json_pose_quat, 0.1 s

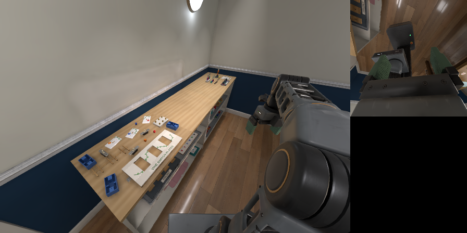R 385 -193 394, 0 0 -100, 0 -100 0, 94. Base. Camera 28 167 730, 80 0 -60, 1 -100 0
{"arm": {"position": [0.385, -0.193, 0.394], "rotation": [0.000, 1.000, 0.000, -0.001], "gripper": 0.094}, "base": [0.000, 0.000, 0.000]}

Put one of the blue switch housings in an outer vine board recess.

{"arm": {"position": [0.384, -0.194, 0.394], "rotation": [0.000, 1.000, 0.000, 0.000]}, "base": [0.009, 0.000, 0.040]}
